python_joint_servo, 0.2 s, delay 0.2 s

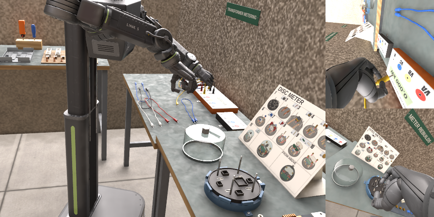R joints 22 111 -33 135 74 -37 39, 396 -342 352, 0 0 -100, 98 17 0, 12, tips 14 22 91, 14 57 92, 5 37 62, -8 34 55, -18 33 50. L joints 14 72 -48 87 151 -5 -140, 509 440 125, 62 32 -71, -49 87 -3, 3, tips 16 -26 91, 16 -44 93, 6 -38 53, -9 -36 47, -18 -35 43. Torso joints 866. Base. Camera 454 -1341 731, -11 91 -40, 98 16 8
right.servo_j([0.386, 1.944, -0.569, 2.364, 1.293, -0.654, 0.681])
right.gripper.move(0.012)
right.move_thumb(0.014, 0.022, 0.091)
right.move_index(0.014, 0.057, 0.092)
right.move_middle(0.005, 0.037, 0.062)
right.move_ring(-0.008, 0.034, 0.055)
right.move_little(-0.018, 0.033, 0.050)
left.servo_j([0.248, 1.262, -0.836, 1.522, 2.630, -0.096, -2.441])
left.gripper.move(0.003)
left.move_thumb(0.016, -0.026, 0.091)
left.move_index(0.016, -0.044, 0.093)
left.move_middle(0.006, -0.038, 0.053)
left.move_ring(-0.009, -0.036, 0.047)
left.move_little(-0.018, -0.035, 0.043)
torso.move(0.866)
base.move(0.000, 0.000, 0.000)

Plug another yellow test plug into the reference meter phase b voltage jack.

right.servo_j([0.384, 1.943, -0.568, 2.363, 1.292, -0.655, 0.680])
right.move_thumb(0.014, 0.021, 0.091)
right.move_index(0.015, 0.057, 0.092)
right.move_ring(-0.008, 0.033, 0.055)
left.servo_j([-0.021, 0.894, -0.294, 1.347, 2.282, -0.221, -2.623])
left.gripper.move(0.000)
left.move_thumb(0.017, -0.044, 0.081)
left.move_index(0.020, -0.027, 0.080)
left.move_ring(-0.009, -0.036, 0.046)
